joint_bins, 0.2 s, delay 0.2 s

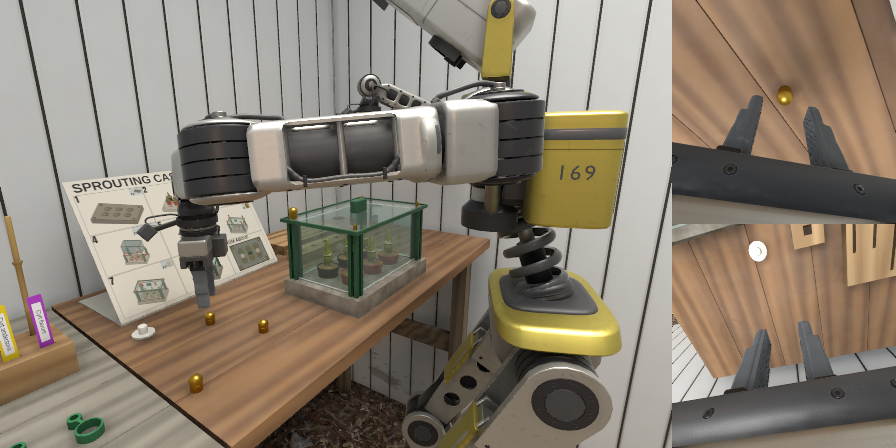R joints 96 84 -71 105 -83 114 -47, 350 -431 1062, 0 0 -100, 94 -34 0, 29. L joints 87 28 -99 76 -90 79 -107, 524 149 860, -1 0 -100, 43 -90 -1, 42. Torso joints 388. Base. Camera 86 687 1156, 31 -92 -25, -95 -31 -2

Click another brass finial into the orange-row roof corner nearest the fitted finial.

128 128 128 128 128 128 128 66 124 128 126 129 124 122 129 97 128 128 128 128
